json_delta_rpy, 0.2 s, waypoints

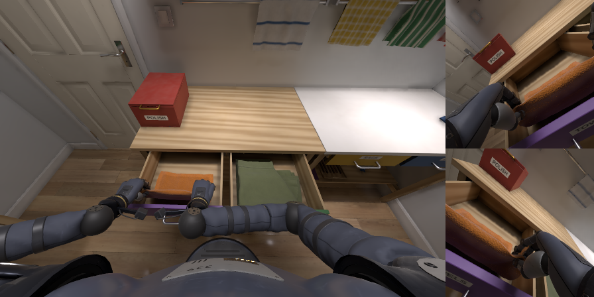R 352 86 141, 20 -1 -98, 98 -4 20, 0, tips 19 43 123, 28 57 125, 3 54 124, -12 52 119, -27 53 109. L 357 311 139, 19 -1 -98, -98 3 -19, 0, tips 14 -44 122, 17 -59 126, 4 -56 124, -12 -48 119, -28 -53 109. Base. Head 0 52. Camera 125 0 732, 62 0 -79, 0 -100 0

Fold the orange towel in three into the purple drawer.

{"right": {"position": {"x": 8.9, "y": 0.2, "z": -5.8}, "rotation": {"roll": 0.5, "pitch": 0.9, "yaw": 0.3}, "thumb": {"thumb_x": 0.5, "thumb_y": 29.1, "thumb_z": -16.2}, "index": {"index_x": -8.1, "index_y": -18.2, "index_z": -8.3}, "middle": {"middle_x": 1.2, "middle_y": -7.7, "middle_z": -4.0}, "ring": {"ring_x": 0.0, "ring_y": -0.2, "ring_z": -0.1}, "little": {"little_x": -0.1, "little_y": -0.1, "little_z": 0.0}}, "left": {"position": {"x": 8.1, "y": 0.4, "z": -5.9}, "rotation": {"roll": 0.0, "pitch": 0.9, "yaw": 0.0}, "thumb": {"thumb_x": 5.2, "thumb_y": -29.0, "thumb_z": -16.2}, "index": {"index_x": 2.0, "index_y": 21.5, "index_z": -9.3}, "middle": {"middle_x": 1.0, "middle_y": 7.9, "middle_z": -4.0}, "ring": {"ring_x": 0.0, "ring_y": 0.2, "ring_z": -0.1}, "little": {"little_x": -0.1, "little_y": 0.1, "little_z": 0.0}}}
